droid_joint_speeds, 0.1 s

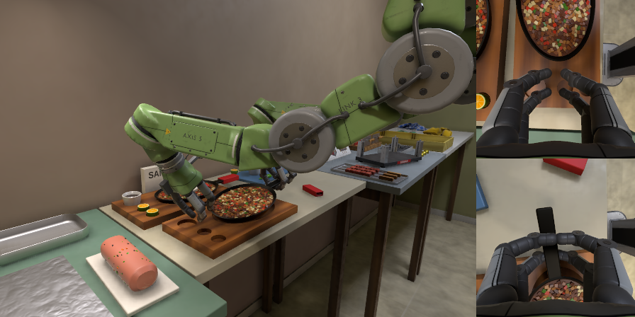R joints -22 -7 61 39 117 127 -21, 485 -113 56, -4 -33 -94, -100 8 1, 0, tips 18 -4 123, 18 7 123, -18 5 136, -18 -8 136. L joints 20 -9 53 53 78 -133 36, 485 219 71, 1 -50 -86, -100 -3 0, 13, tips 18 15 147, 18 -14 147, -18 -14 146, -18 14 146. Torso joints 827. Base. Camera -49 647 365, 67 -70 -23, -72 -69 1

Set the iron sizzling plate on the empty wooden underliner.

[0.05, 0.03, -0.01, -0.04, 0.07, 0.03, -0.06, 1.00, 0.000, 0.000, 0.000, 0.000, 0.000, 0.000, 0.000, 0.000, 0.000, 0.000, 0.000, 0.000, 0.00, 0.00, 0.01, 0.00, 0.01, -0.01, 0.01, 0.90, 0.000, 0.000, 0.000, 0.000, 0.000, 0.000, 0.000, 0.000, 0.000, 0.000, 0.000, 0.000, -0.002, 0.000, 0.000, 0.00]
